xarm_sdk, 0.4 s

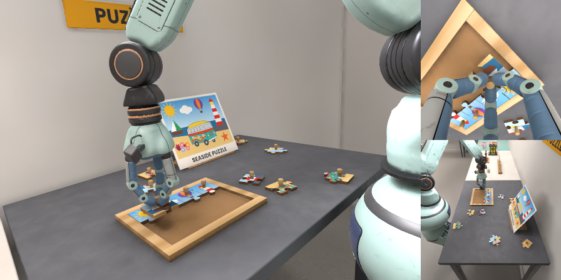R 409 156 67, -1 0 -100, 100 -4 -1, 8, tips 0 -13 146, 10 5 146, -10 6 146. Base. Camera 52 515 292, 51 -83 -23, -86 -51 -8
arm.set_servo_cartesian([409.4, 156.3, 67.4, -179.3, 0.1, 87.7])
arm.set_gripper_position(47)
arm.move_thumb(0.0, -12.8, 145.7)
arm.move_index(9.8, 5.1, 146.1)
arm.move_middle(-10.5, 5.6, 145.7)
base.move(0.0, 0.0, 0.0)

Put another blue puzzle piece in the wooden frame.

arm.set_servo_cartesian([411.5, 156.2, 46.7, -180.0, 0.3, 88.6])
arm.set_gripper_position(0)
arm.move_thumb(0.0, -5.9, 142.2)
arm.move_index(-0.3, 0.8, 140.9)
arm.move_middle(-0.5, -0.1, 139.6)
base.move(-0.1, 0.0, 0.0)
